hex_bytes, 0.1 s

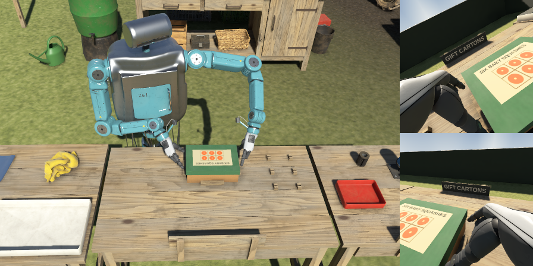R -59 1379 1257, 64 77 0, 0 1 -100, 68, tips 15 -10 124, 15 104 124, 6 44 74. L 246 1379 1281, -28 96 0, 0 0 100, 68, tips 15 10 124, 15 -103 125, 6 -43 74. Base. Camera 1468, 2 69 72, 100 -2 0

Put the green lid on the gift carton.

7ED8077CF8008008004B48008008008008008008008008007DB8077DB8008008004C3800800800800800800800800800800800800
